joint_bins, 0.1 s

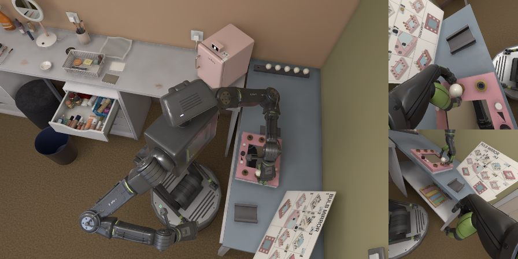R joints -40 56 21 135 86 -62 -25, 237 -244 119, -18 20 -96, 65 76 3, 26, tips 15 18 124, 15 75 126, 6 43 74, -10 40 66, -21 39 59. L joints 45 54 -65 121 58 -77 17, 359 189 86, -26 25 -93, -68 64 36, 42, tips 15 -18 124, 23 -75 125, 6 -76 126, -10 -40 66, -21 -39 60. Torso joints 442. Base. Camera 406 -414 1441, -31 38 -87, 78 62 0

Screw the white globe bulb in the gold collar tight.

128 128 128 128 128 128 128 70 128 128 128 128 128 128 128 128 128 128 128 128 128 128 128 123 126 132 131 116 117 169 112 128 128 128 128 128 128 128 128 128 128 128 128 128 128 128 128 128 128 128
